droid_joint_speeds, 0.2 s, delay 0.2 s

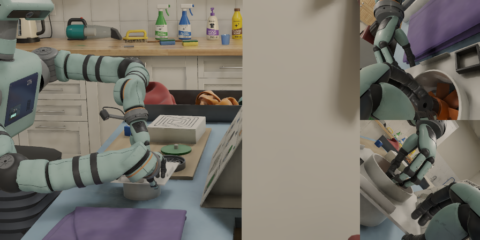R joints 56 50 -21 66 149 -96 -46, 595 -223 872, 4 49 -87, 7 87 50, 23, tips 12 21 104, 18 56 105, 3 57 105. L joints 100 23 -74 83 86 -68 52, 532 -144 882, 1 2 -100, -59 80 1, 17, tips 13 -25 104, 18 -56 105, 3 -54 105. Torso joints 161. Base. Camera 953 -1605 1400, -20 95 -25, 98 20 -2

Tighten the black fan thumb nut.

[0.00, 0.00, 0.00, 0.00, 0.00, 0.00, 0.00, 0.73, 0.000, 0.000, 0.000, 0.000, 0.000, 0.000, 0.000, 0.000, 0.000, -0.05, -0.56, 0.55, -1.29, 1.53, -1.27, -2.61, 0.96, -0.004, 0.025, 0.010, 0.002, -0.015, 0.008, -0.002, -0.006, 0.003, 0.000, 0.000, 0.000, 0.00]
